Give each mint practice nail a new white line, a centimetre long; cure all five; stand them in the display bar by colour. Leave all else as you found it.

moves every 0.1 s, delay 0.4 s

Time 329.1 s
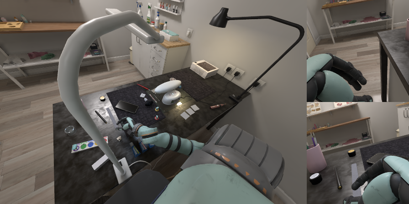C548 R469629320414550493490496599007t513525605i513553605m505537563e579618284 L386615244537582544576500436017t513476604i520446605m506446606e432620167 E460541

R547500526501515503500
R546500526501514502500
R546500526501514502500
R547500526501515503500e505496480
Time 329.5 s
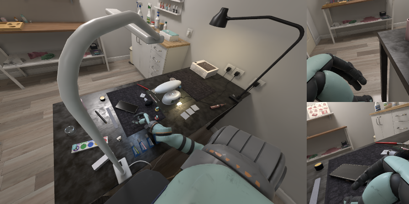C548 R490629332412546512511496599007t513525605i513553605m505537563e591614273 L386615244537582544576500436017t513476604i520446605m506446606e432620167 E460541

R547499525501515503500
R547499525501515503500
R547500526500515503500
R546500526501515503500e498501493
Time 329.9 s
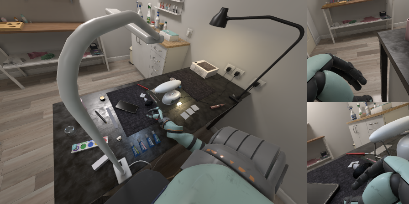C548 R510629344415543530531496595007t513525605i513553605m505537563e597610264 L386614244537582544576500436017t513476604i520446605m506446606e432620167 E460541

R546501525501515503500e497502495
R547503525501515503500
R546505525501514502500
R541510523500513502500
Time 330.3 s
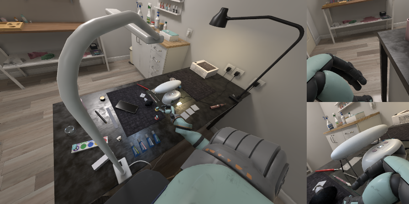C548 R530629356421539548551497586007t513525605i513553605m505537563e598609258 L386615244537582544577500436017t513476604i520446605m506446606e432620168 E460541

R534514520500512502500
R525513514500509502500
R516509508500506501500
R509504503
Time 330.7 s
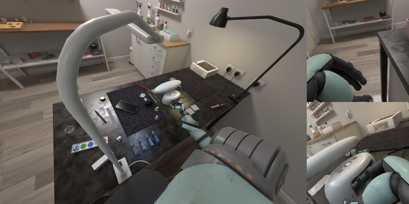C548 R550631368431536563567498574007t513525605i513553605m505537563e597610257 L386615244537582544576500436017t513476604i520446605m506446606e431620168 E460541

R503500501
hold
hold
R496501505e498502506
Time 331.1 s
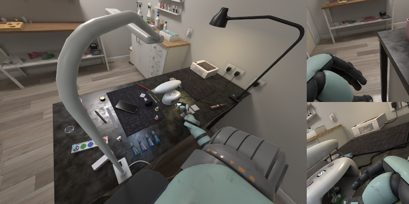C548 R560636374437534570575500567007t513525605i513553605m505537563e592614258 L386615244537582544576500436017t513476604i520446605m506446606e432620167 E460541

R491502510e494505512
R489502512e492506513
R489501512e492505513
R491500510e493504512
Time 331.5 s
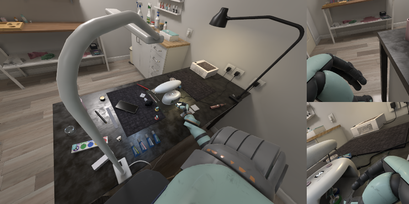C548 R560636374438534570575500566007t513525605i513553605m505537563e591614258 L386615244537582544576500436017t513476604i520446605m506446606e431620167 E460541

R493499508e495503509
R495499506e496502507
R496499503e497501505
R498499501e498501502
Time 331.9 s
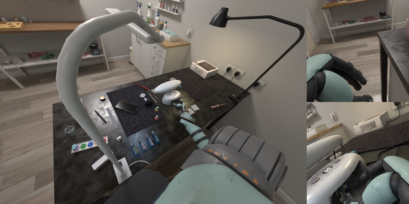C548 R556638379438534570575500566007t513525605i513553605m505537563e588616263 L386614244537582544576500436017t513476604i520446605m506446606e431620167 E460541

Re499501501
hold
hold
Rt500507499i500496500
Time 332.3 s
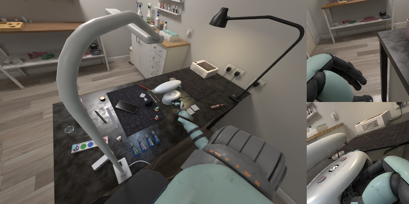C548 R553638382438534570575500566007t513525605i513553605m505537563e586617267 L386615244537582544577500436017t513476604i520446605m506446606e432620167 E460541

R500498499
Ri500496500
Rt500504500i500496500
R501498500t500503500i500496500
Rt500501500i500499500
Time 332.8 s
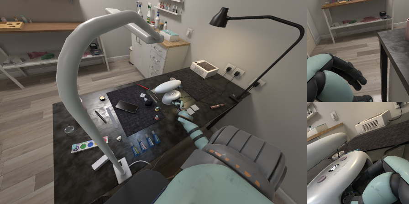C548 R553638382438534570575500566005t513527605i513552605m505537563e586617267 L386614244537582544576500436017t513476604i520446605m506446606e431620167 E460541

Rt500502499i500498499m500500498
Rt501505499i501495499m500500497
hold
Rm500500497
